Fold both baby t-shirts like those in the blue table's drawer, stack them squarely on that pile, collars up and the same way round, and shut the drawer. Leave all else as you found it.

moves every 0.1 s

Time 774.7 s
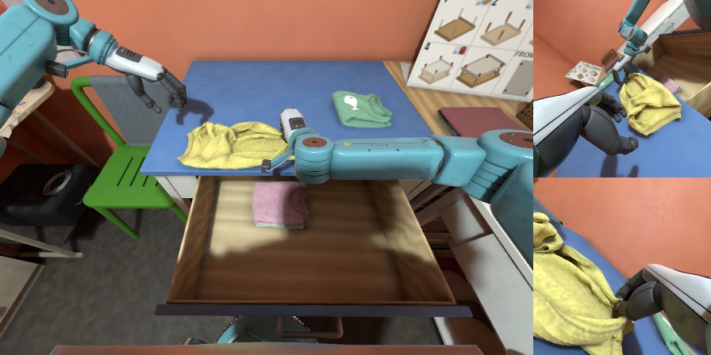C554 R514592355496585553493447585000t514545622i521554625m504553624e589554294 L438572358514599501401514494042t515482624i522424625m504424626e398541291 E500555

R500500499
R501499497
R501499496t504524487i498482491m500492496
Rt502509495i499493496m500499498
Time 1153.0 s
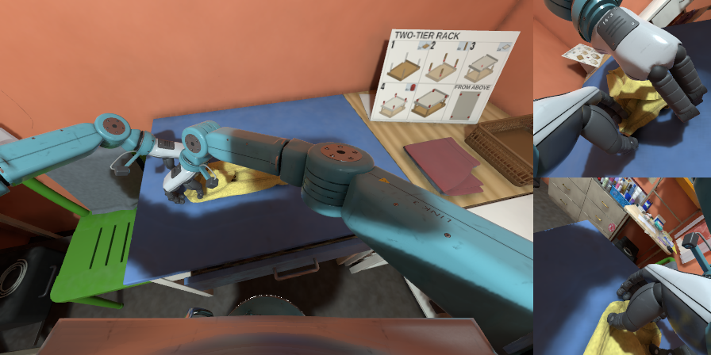C554 R444622320507600501402507482036t515522624i521573626m504573625e526560294 L439621345510599503405511472039t515482625i521428625m504428625e383554278 E500555

R505502502t502521495i500484496m500493498 L506504501t502477494i499512497m500506498
R505502502t502522494i500484496m500492498 L506504501500501499500t502474493i499513496m500506498
R504500501t503525490i499484495m500490497 L504502501t503473490i499516495m500509498e502499503
R503500500t502515494i499490497m500492498 L503501501i500513496m500508498
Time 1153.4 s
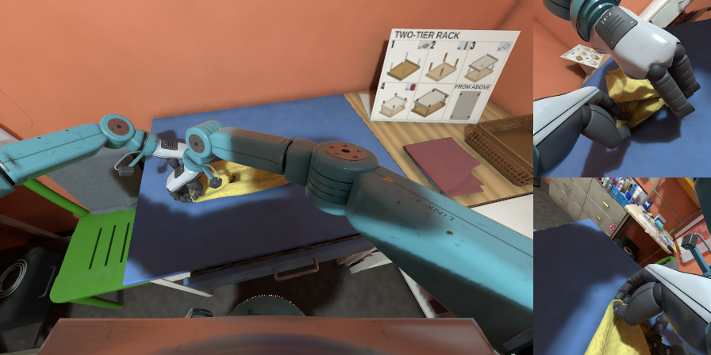C554 R447622321507600501402507482003t516543619i520558622m504563622e528560295 L441622345511599503404511473002t516456618i520440622m504436623e384554279 E500555

R504500501t501509497i500492498m500495499 L503501501t501489496m500507499
R504501501t501506499i500493499m500498501 L504501501t501491497i500510497
R504500501t501505499 L504501501t501492498i500509498m500504500
R504500501t501504500m500498501 L505501501t501493498
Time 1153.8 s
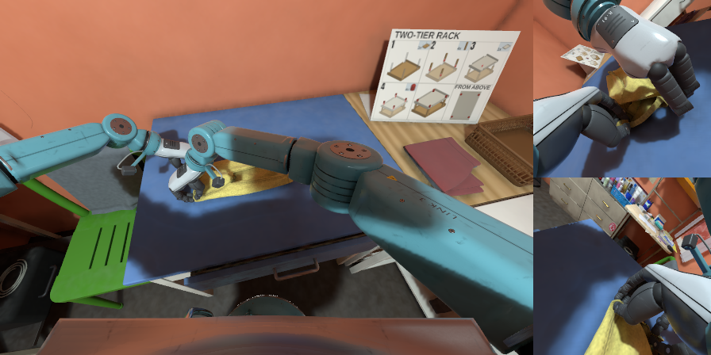C554 R448622321507600501402507482002t516542620i521558624m504561623e530560295 L443622345511599503404512473001t517456619i521441623m504439623e384554280 E500555

R504501502t500503500i500494499 L505502501t500494499
R504501501t500500501i500496500 L505502501t500496499i499507498m500502500
Rt500498501i500497499m500499500 Lt499499500i499504499
Rt500497501i500498499 Lt499501501i500502500m500500501
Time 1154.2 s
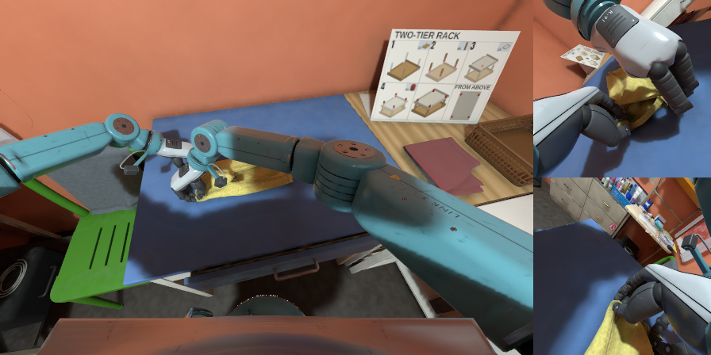C554 R449622321507600501402507482004t516540622i521558624m504560624e531560296 L444622346511599503405512473002t516459621i521442624m504441623e385554280 E500555

Rt500496501i500499500m500500501 Lt499503501i500501500m500499501
Rt500505499i500494499m500497500 Lt500494499i500505499m500502500
Rt502516493i499486495m500493497 Lt502482493i499512495m500506498
Rt503526487i499480491m501489495 Lt503475488i499517493m500508497
Rt503526487i499480491 Lt503475487i499518492m501508496
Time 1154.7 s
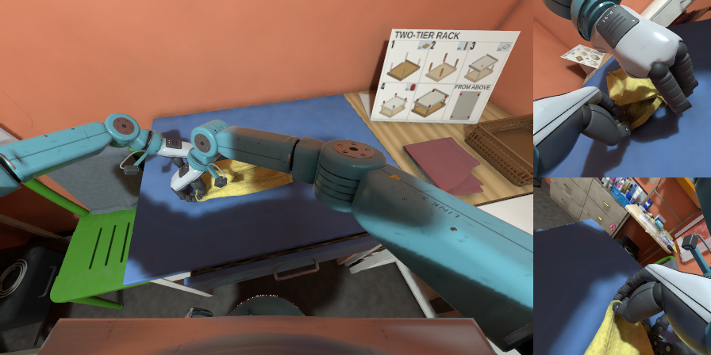C554 R449622321507600501402507482001t516542622i521557625m504558624e531560296 L444622346511599503405512473000t516458622i521443624m504442624e385554280 E500555

Lm501508497
Rm500491496 Lt503475487i500519492
Rt504525487i500478490
Rm500490496 Lt503474487i498520491m500508496
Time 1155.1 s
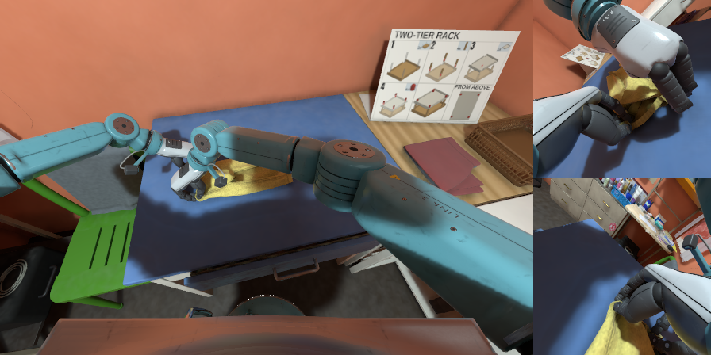C554 R449622321507600501402507482000t514543622i519557625m505557624e531560296 L444622346511599503405512473000t517457621i527445624m505444624e385554280 E500555

R501497501500500501500 L501498499499500501500i493517492m500509496
R503489501500500503500t505526487 L502491500499500503500
R503483501499500505500 L503484502499500504500t505475487i497520491
R503480500499500505500 L503480502499500504500
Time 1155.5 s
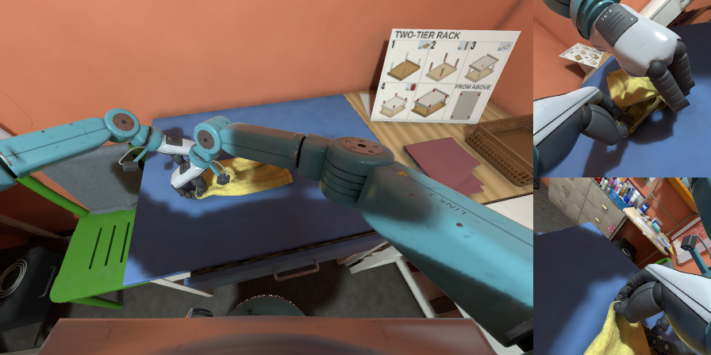C554 R450618321503600501402503483000t514543622i519557625m504557624e535560298 L445619346508600502404508473000t513456621i521444624m504444624e385552281 E500555

R502485499499500504500i500477490m500490496 L502484501499500503500
R501492500 Lm501509496
Rt504527486i499477489
Ri497477489m501491496
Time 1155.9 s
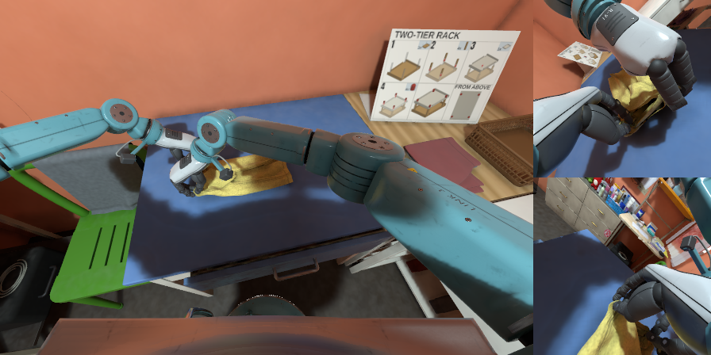C554 R450614321500600500402500483000t516543622i523556625m504554624e538559299 L445615346505600501404505473000t515455621i526446624m504444624e385549282 E500555

Rt503527486 Lt504475487
R500499499 L500498500
R502493500500499501500 L502492501500499501500m500510496
R505486501500499502500e509492506 L504485502500499502500
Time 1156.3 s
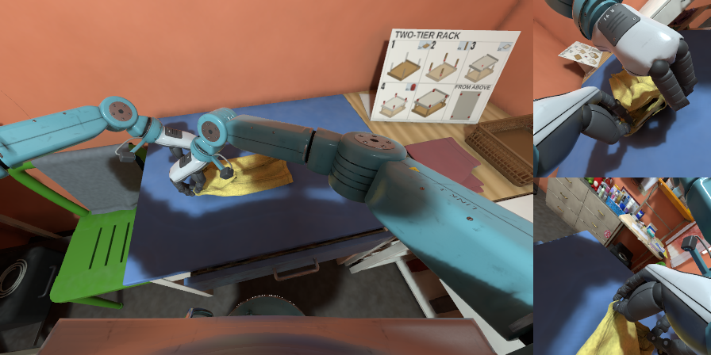C554 R451613321499600500402499482000t516543622i522557626m504554624e539559299 L445613346505600501404505472000t515455621i526446624m504444624e385549282 E500555

R507482501500499502500 L506482503499499502500
R508481501499499502500m501491496 L508481503499499502500e503486506
R514480503499499503500e520489508 L514480504499499503500t504474486
R521479505499500504500e529487509 L521478505499500504500
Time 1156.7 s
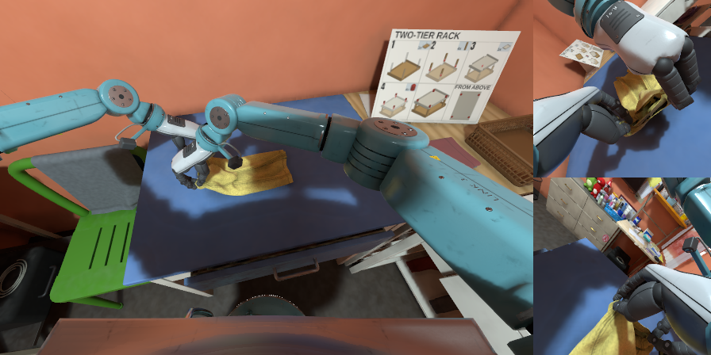C554 R456604322495600499402495481000t516543622i522557626m505554624e545555302 L450604347501600500404501471000t515455621i526446624m503445624e386543284 E500555

R526478506499500505500t503528486i497476489e533490508 L526477505499500504500
R527478506498500505500 L527478506499500503500
R530482506498500505500m500491495 L529482506499500503500
R534487507498500504500t503529485i496475488m500490495 L533486508499500503500
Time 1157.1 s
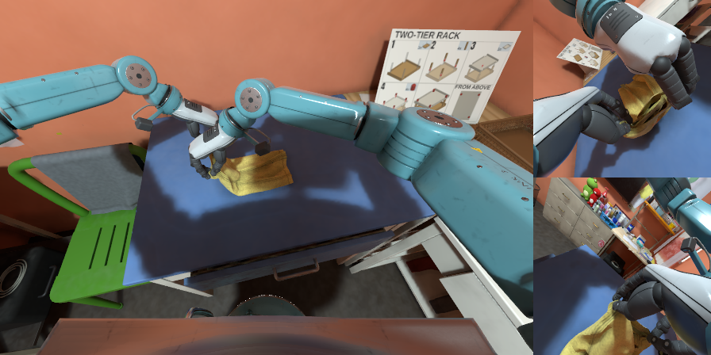C554 R467596325488599498403487481000t517544623i523557626m504554624e559552304 L462596350496600499404496471000t515455621i526446624m503445624e393538291 E500555

R537489508499500504500 L536488508499500504500
R537490508499500505500 L537490508499500504500
R537496508499499505500 L537495508499500504500e534491519
R538502508498499505500 L538501508499500504500
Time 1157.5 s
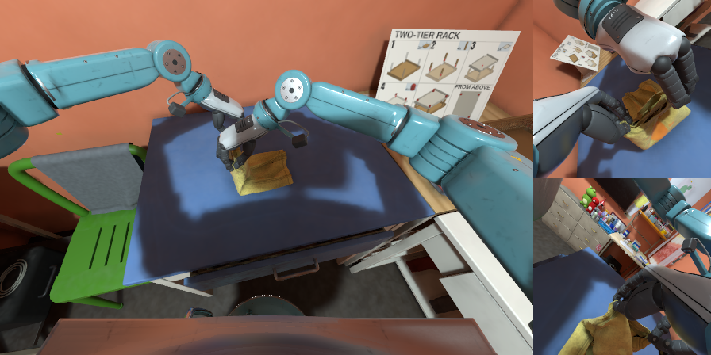C554 R480593327482598497404481481000t516544623i522557626m504553625e574554302 L475593353491600497405490471000t515455621i526446624m503445624e406535299 E500555

R538504509498500506500 L538504509499500504500
R538506509498500506500 L538506508499500504500
R534510508499500506500 L535510508499500505500
R531515507499500505500 L531514507499500505500
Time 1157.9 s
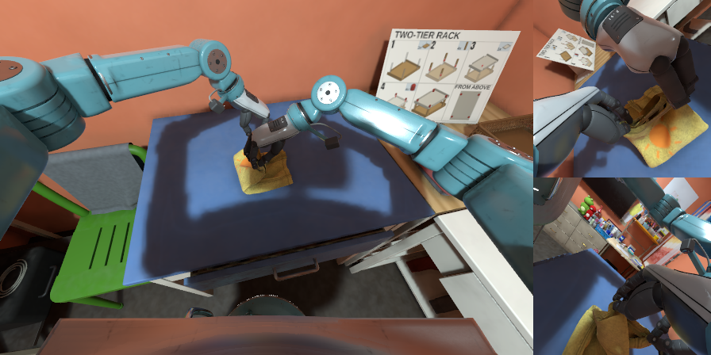C554 R495595331473596495406472481000t516544623i522557626m504554625e586560297 L490595356484599495406484471000t515455621i526446624m503445624e422535305 E500555

R529518506498500505500 L529516506499500504500
R528518506498500505500 L527517506499500504500
R523518505499500505500 L523518505500500504500
R517519504499500504500 L517519504500500503500
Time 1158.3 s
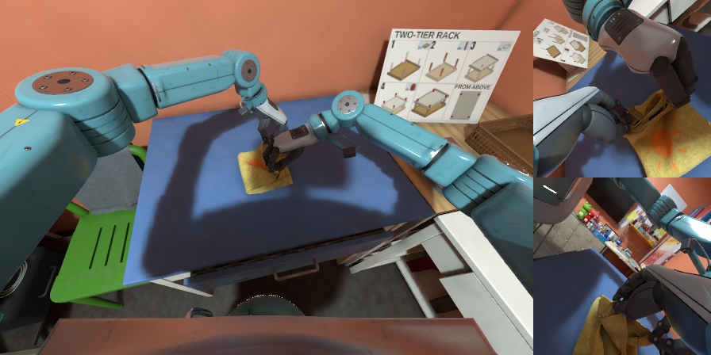C554 R507603333465593493408464482000t516544623i522557626m504554625e591566292 L502603358478597493407477471000t515455621i526446624m503445624e438539307 E500555

R514520503499500503500 L514520503500500502500
R513520503500500503500 L513519503500500502500
R510517502 L510517503500500502500
R506514501500500502500 L506514502
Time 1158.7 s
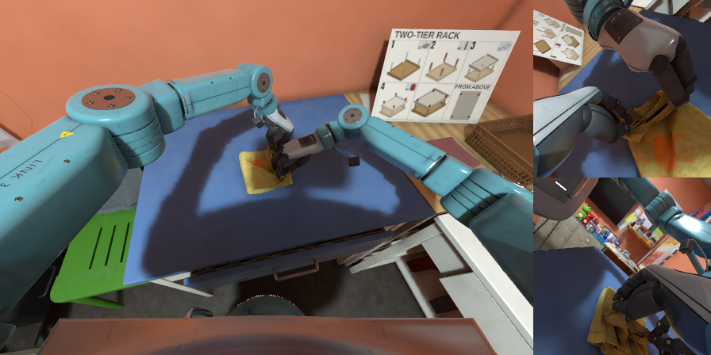C554 R511611334461592493410461482000t516544623i522557626m504554625e592570289 L506611359475597492408474472000t515455621i526446624m503445624e449544306 E500555

R504513501 L504513501500500501500
R503513501 L504512501500500501500
L503509501
R501503500
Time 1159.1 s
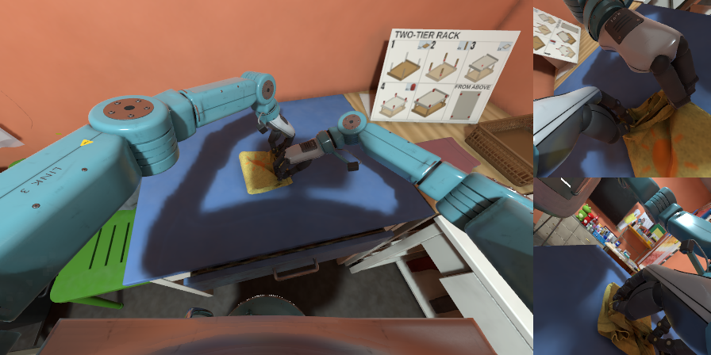C554 R513615334460591492410460482000t516544623i522557626m504554625e591573288 L507615360474596492408473472000t515455621i526446624m503445624e454547304 E500555

hold
hold
R499504495e503500499 L500503498499500502500
R498506491e505501497 L501506497499500504500t504475487
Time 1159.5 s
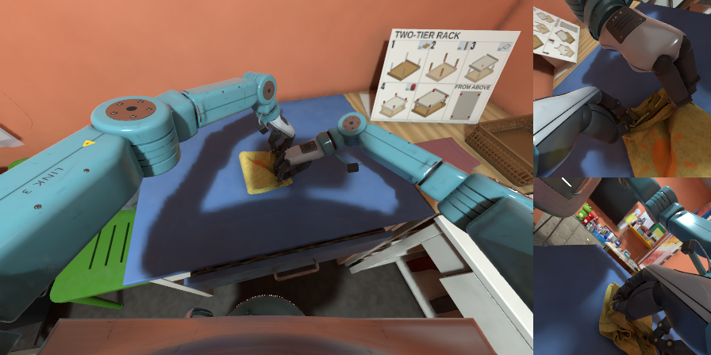C554 R512616333461592493410460482000t516544623i522557626m504554625e592573287 L507616359473596491408471472000t515455621i526446624m503445624e455548304 E500555

R499505493500500499500t502520490i497480491m501493496 L502505498499500502500t503482492i494514494m501507497
R502501498500500498500t500505498i498491496m500499499 L503502500500500499500t501498499i495505498m501501499
R503500500500500496500t500490502i500503499m500507501 L503500501t501512503i496495501m501495501
R503500500501500496500t500492502i502499499m500504501 L503500501501500498500t502511503i498497501m501497501
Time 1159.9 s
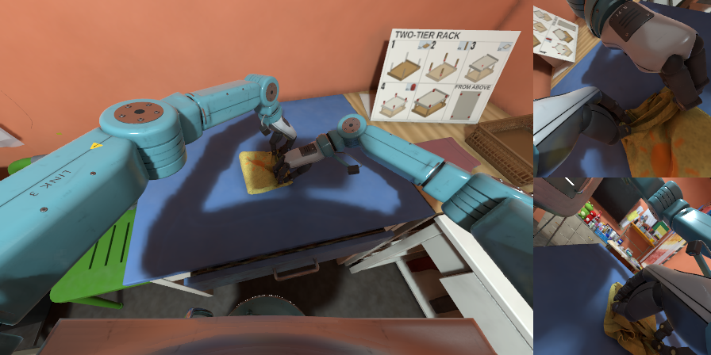C554 R513616332464593493409463482003t516539624i521558625m504557625e593572287 L509616359473596491408471472004t515461623i522443625m504442625e457548304 E500555

R503500500501500496500t499487501i501506499m500509501 L504500500501500498500t502516502i498491500m500492500
R504499501501500496500t500495500i500502500m500503500 L503500501501500497500t500506501i500497500m500498500
R503499501501500496500t500493500i500507500m500507500 L503499501t500506500i500493500m500494500
R504499501501500495500t500493500i500508500m500507500 L504499501501500497500t499505500i500494500m500494500
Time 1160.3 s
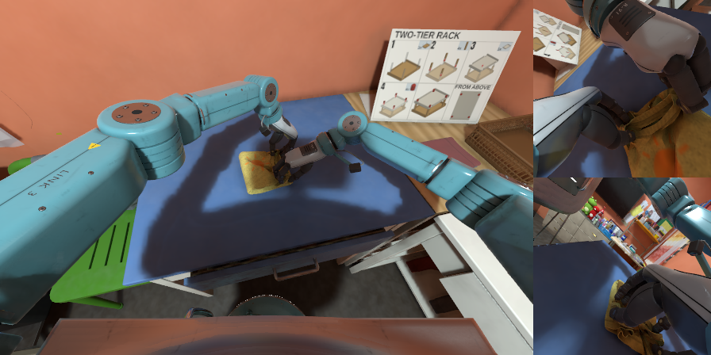C554 R515616332469595494407469482019t515530624i521563625m504564625e594570288 L510616359476597493407475472020t515471625i521436626m504436625e456549304 E500555

R506499501501500493500i500507500 L507500501502499495500
R510500502501501491500 L509500502502499493500t500503500i500497500
R511500502502501490500 L511500503502499493500
R512499502502501490500 L512500503502498493500
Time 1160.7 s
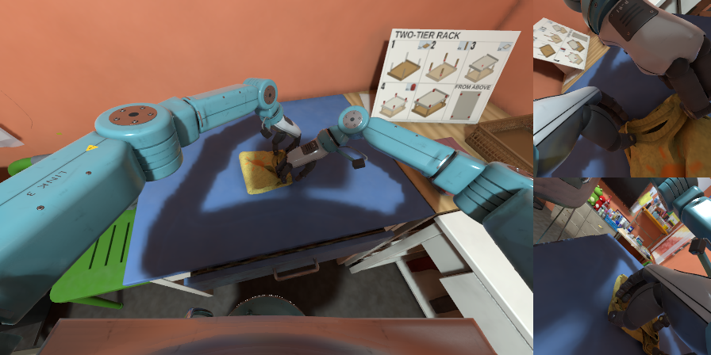C554 R519616333482598496403482482028t515525624i521569625m504568625e596567289 L514616360485599495406484470028t515475625i521432625m504431625e454550304 E500555

R512499502502501490500 L512500503503498492500
R511497501502501490500 L509497503503498492500
R509486497501504493500 L504485500502498493500
R507472492500507497500e519482496 L498472497502497495500
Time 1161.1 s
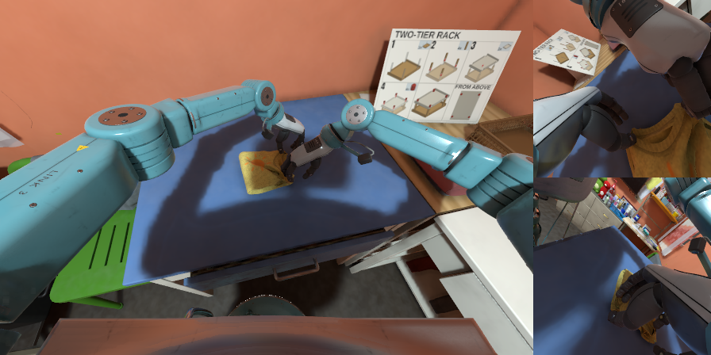C554 R524612333493600499401493486028t515525624i521569625m504568625e598562289 L518612361495600498406495466028t515475625i521431625m504431625e450551304 E500555

R506465490500509500500e522480493 L494464495502496495500
R506466489500510501500t500497500i500503500m500503500 L491465494502496496500t500502500i500498500m500498500
R506476491500511502500 L479475491501492497500t500503500i500497500m500497500
R506488492500511504500 L465486486501488498500e447480497
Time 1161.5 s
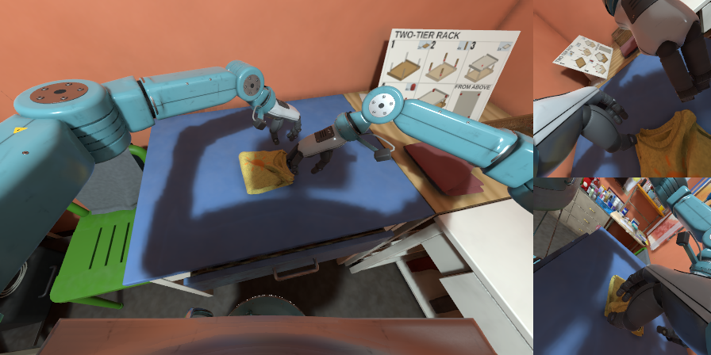C554 R526600329491600501400491501033t515523624i521571625m504571625e607555286 L511600358500600501410500457032t515477625i521429625m504429625e435543306 E500555

R506495492500511504500 L457491483501486498500e444480493
R506495492501512504500 L457491482500487498500e447481488
R506495493501512505500 L457491482500487498500
R506495493501512505500 L457491482500486498500
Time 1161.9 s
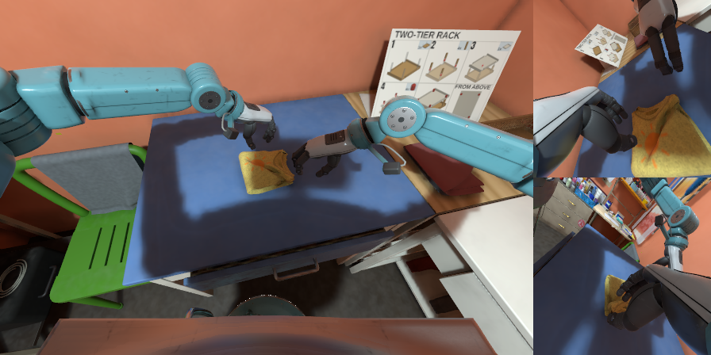C554 R529598326485599504403485518034t515522624i521571625m504571625e614555279 L493596351503600503420504441034t515478625i521429625m504428625e413535302 E500555

R506495493501512505500 L457491482501486498500
R506495492501512504500 L457492482501486499500
R506496492501512504500 L457492483500486499500
R506496493501512504500 L458491484500486499500
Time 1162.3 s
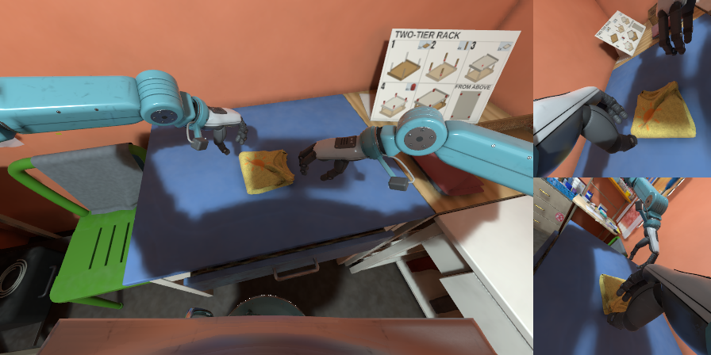C554 R531596323481598509408479534034t515522624i521571625m504571625e620554271 L475593344504600506434507426034t515478625i521429625m504428625e395533292 E500555

R507495493501512505500 L457491484501486499500e465496470
R506496493500511504500 L460492484501487499500e469496470
R504497495500507503500 L475495489500491499500
R501499498 L491499496
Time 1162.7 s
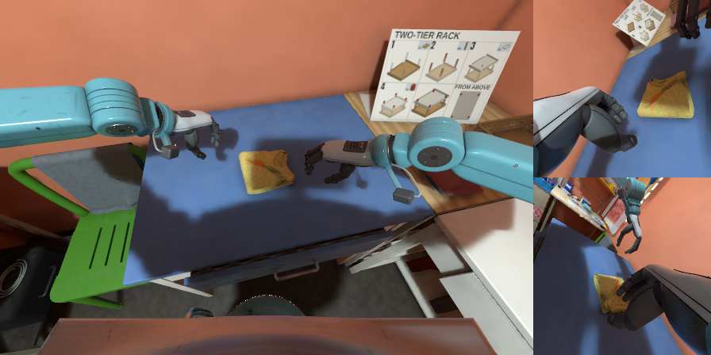C554 R533595321477597512415474545034t515522624i521571625m504571625e625552266 L462590339505600508446510416034t515478625i521429625m504428625e383532282 E500555

hold
hold
hold
B497500500
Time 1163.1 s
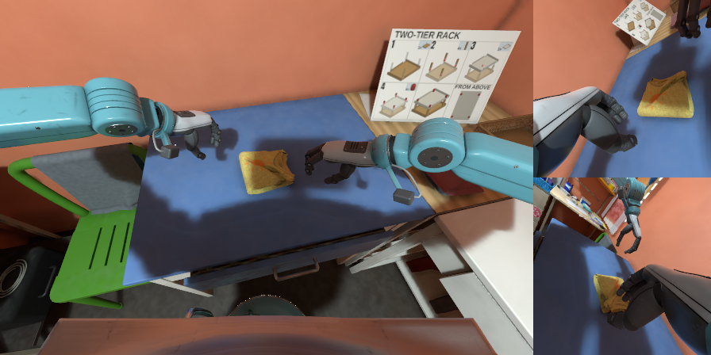C554 R533595321477597512415474545034t515522624i521571625m504571625e625552265 L462590339505600507446509416034t515478625i521429625m504428625e383532281 E500555

B488501501
B475502501
B463503502
B452504502
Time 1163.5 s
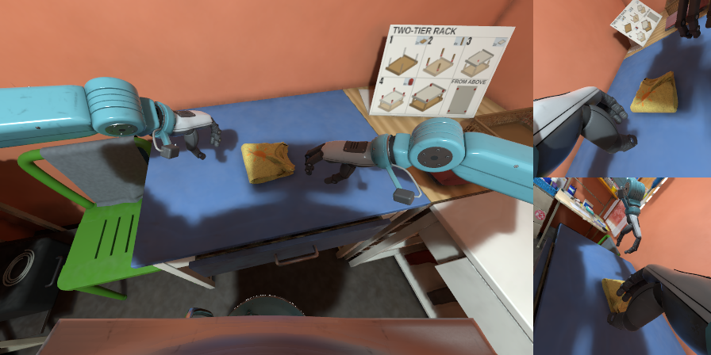C554 R533595321477597512415474545034t515522624i521571625m504571625e625552267 L462590339505600507446509416034t515478625i521429625m504428625e383532284 E500555

B444505503
B439505503
B438505503
B439505503
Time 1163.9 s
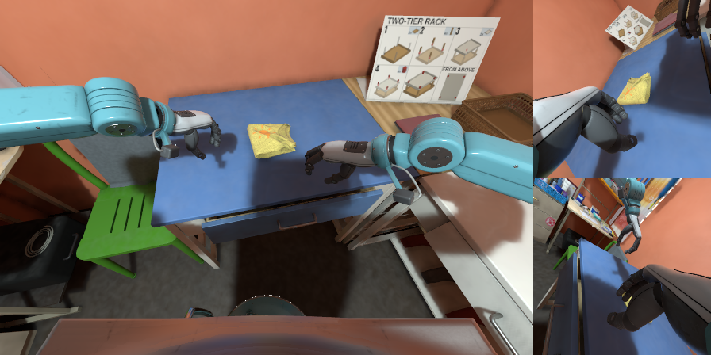C554 R533595321477597512415474545034t515522624i521571625m504571625e625552265 L462590339505600507446509416034t515478625i521429625m504428625e383532282 E500555

B442505503
B448505503
B457504502
B468503502
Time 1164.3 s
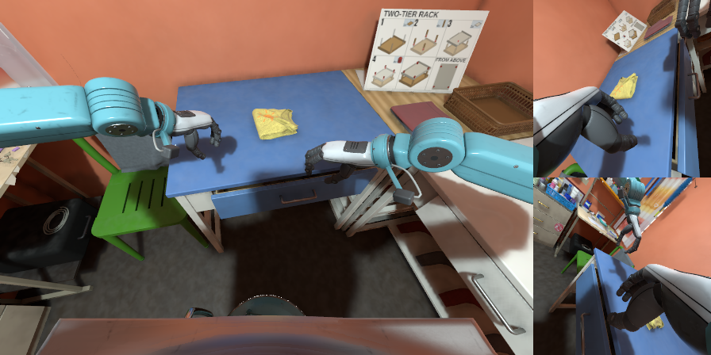C554 R533595321477597512415474545034t515522624i521571625m504571625e625552267 L462590339505600508446509416034t515478625i521429625m504428625e383532284 E500555

L500501502 B481501501
B493500500
hold
hold
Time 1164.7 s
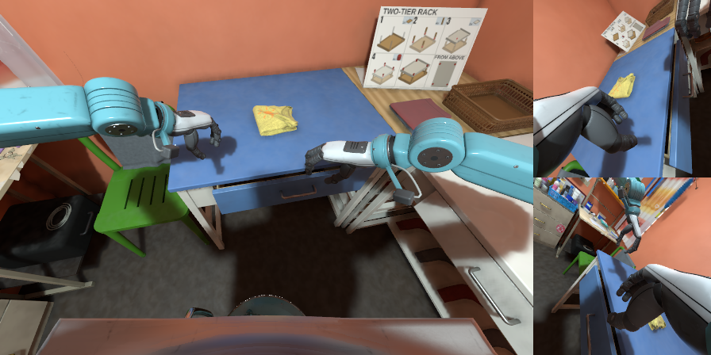C554 R533595321477597512415474545034t515522624i521571625m504571625e624552265 L462590339505600507446509416034t515478625i521429625m504428625e382532281 E500555

hold
hold
hold
R500502500500501501500 L501501502
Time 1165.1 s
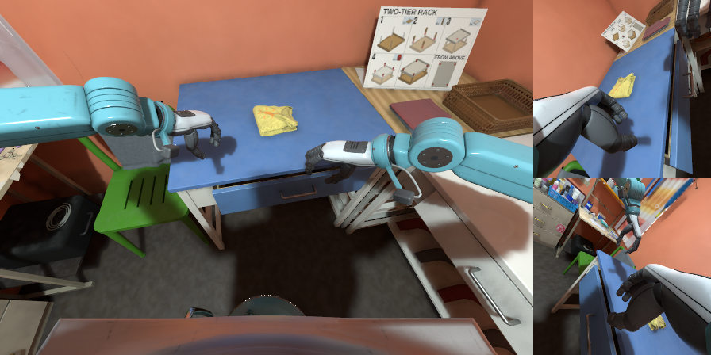C554 R533595321477597512415474545034t515522624i521571625m504571625e625552265 L462590339505600507446509416034t515478625i521429625m504428625e382532281 E500555

R500512499503505504500t500499500i500501500m500501500 L507503510500497498500t500501500i500499500m500499500
R500523497506510508500 L513506519500493496500
R499529495508512511500m500501500 L517508525500491495500
R498529494509512512500 L517508526501491496500t500501500
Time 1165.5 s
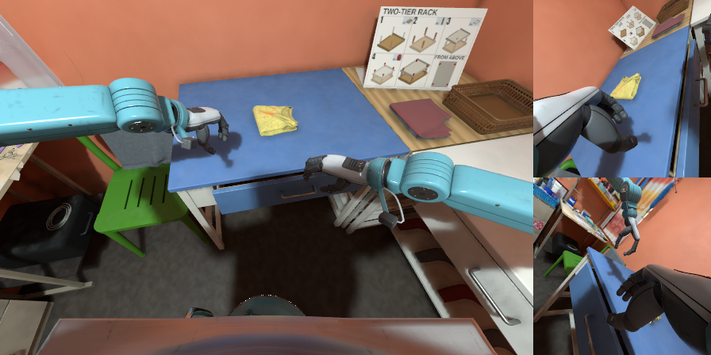C554 R532604320468592524426460554036t515522624i521572625m504572625e626557259 L468592347509599508455511412036t515478625i521428625m504428625e387535286 E500555

R497528494509512511500 L517508526501491496500
R498528495509512511500t500497500i500502500m500502500 L516508525501491495500t500502500i500498500m500498500
R499526497509512510500 L515507522501492496500
R500523499510512508500 L513506518501493497500
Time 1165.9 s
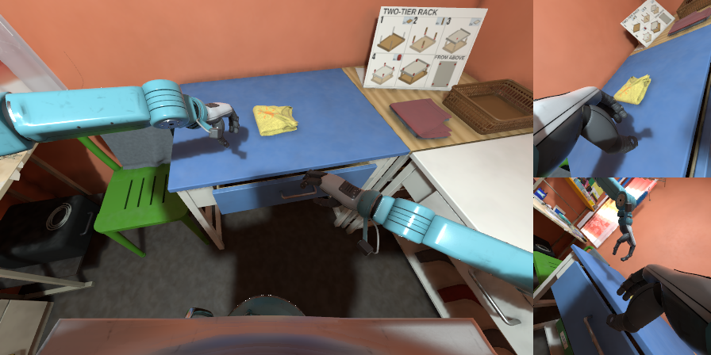C554 R531614319460582541442443558040t515519624i521574625m504574625e622575244 L475596357514599510466514407039t515480625i521426625m504426625e395539293 E500555

R501522500511513507500 L511506516501494497500e515505510
R502522500511513506500 L510506517502494497500
R502522500511513506500 L511506517501494497500
R501522501511513507500 L511506517501493497500
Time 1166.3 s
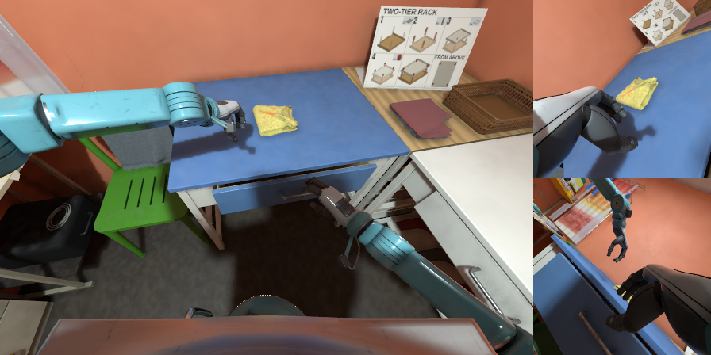C554 R531621320461572557457431558041t515519624i521574625m504574625e606594224 L479598363517598512474516405039t515480625i521426625m504426625e402541297 E500555

R500522501511513507500 L511506517501493497500
R500522500510513507500 L511506516501493498500
R500521500510513506500e428518471 L511506516501494498500
R500520501510512506500e433512481 L510505516502494497500
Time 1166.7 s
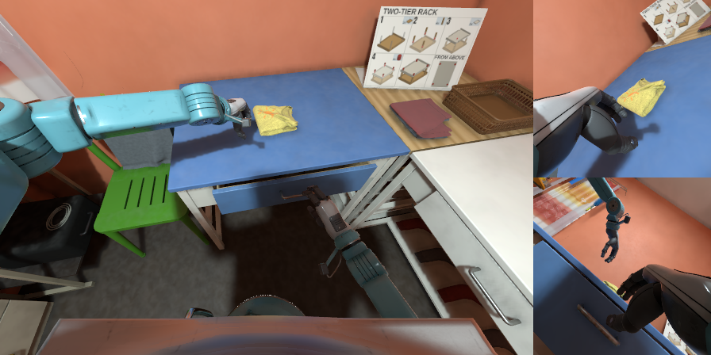C554 R532631321468557576477418552041t515519624i521574625m504574625e579604208 L484600371519597515485518403039t515480625i521426625m504426625e409545300 E500555

R499513500506508504500e464505493 L506504510501496498500
Re497501501
Re514499505
R500500501500500500500e517499506
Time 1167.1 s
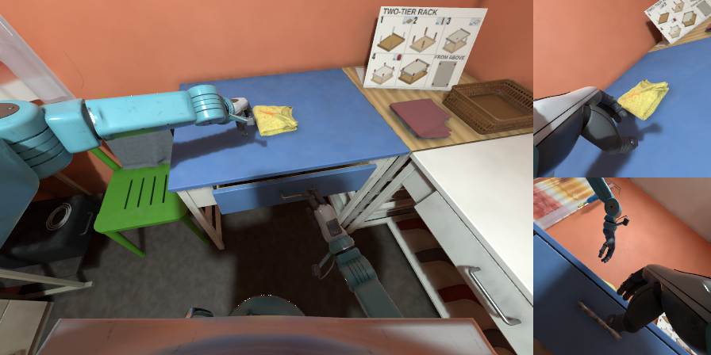C554 R532633321470553579481415550041t515519624i521574625m504574625e572606207 L485601372520597516488519403039t515480625i521426626m504426625e412547301 E500555

Re517498507
R499500500e517498507
Re517497507
Re517498508
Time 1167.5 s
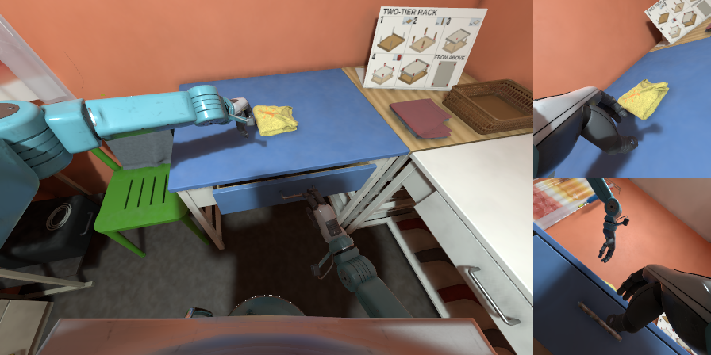C554 R532633321470553579481415549041t515519624i521574625m504574625e579605210 L485601372520597516488519403039t515480625i521426625m504426625e412547301 E500555

Re517497509
Re517497510
R501505502502502501500t501499500i500501500m500501500 L504502505501498500500t500501500
R500516505508507502500 L513507514501494499500
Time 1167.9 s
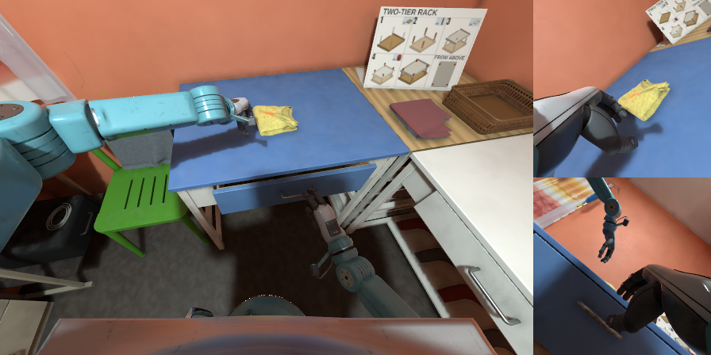C554 R532634322471551581483414548041t515518624i521575625m504575625e585604214 L486602374520596517490519402040t515481625i521426625m504426625e413547301 E500555

R499525507512511504500m500501500 L520511522502491498500
R498528508514512504500 L523512525502490497500
R498522506511510503500 L518509521502492497500
R498511503506505502500 L510505511
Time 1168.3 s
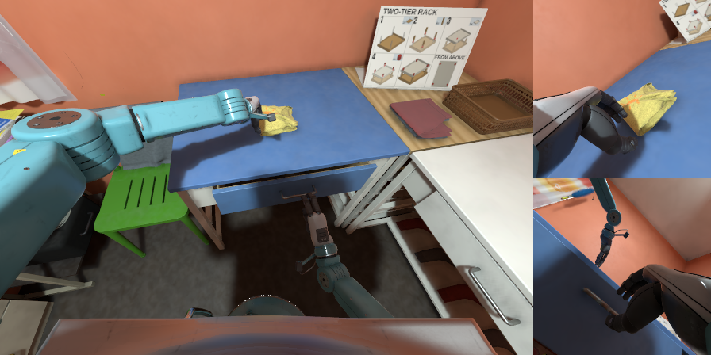C554 R532643325482535592494406534042t515518624i521575625m504576625e573609221 L494606382521595521502521402040t515481625i521426625m504426625e426552304 E500555

L503502503501498500500
L500500500
hold
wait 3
L500500501
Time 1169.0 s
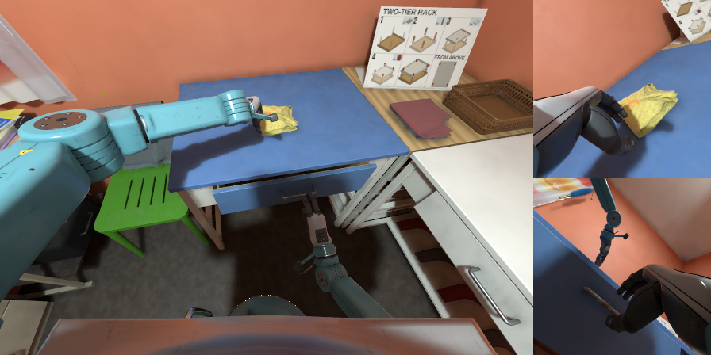C554 R532643325482534592494406534042t515518624i521575625m504576625e572609222 L494606383521595522503522402040t515481625i521426625m504426625e428552304 E500555

hold
hold
hold
R498501507
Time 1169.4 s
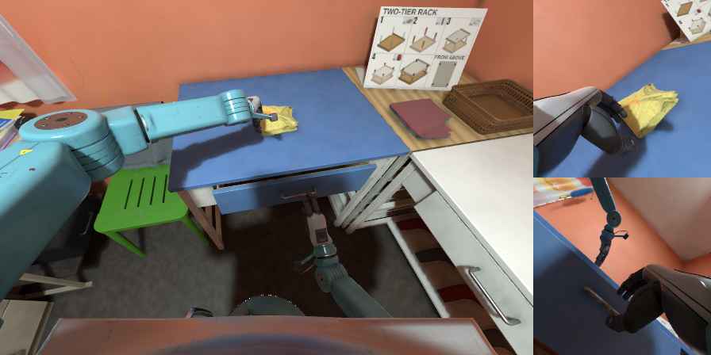C554 R532643325482534592494406534042t515518624i521575625m504576625e572609222 L494606383521595522503522402040t515481625i521426625m504426625e428552304 E500555

R496503515
R494504520
R495504520
R495504519
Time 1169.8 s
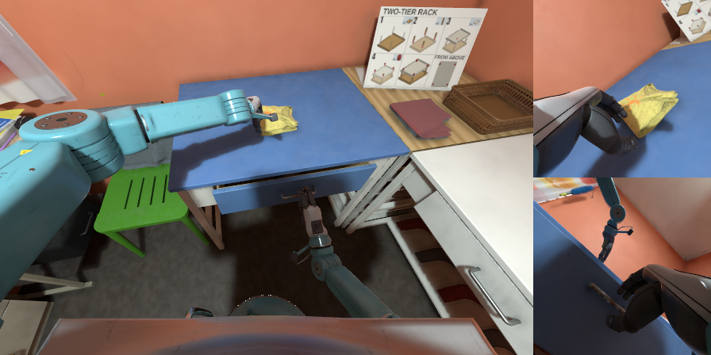C554 R530645333482534592494406533042t515518624i521575625m504576625e569610230 L494606383521595522503522402040t515481625i521426625m504426625e428552304 E500555

R495504518
R496502512
hold
hold
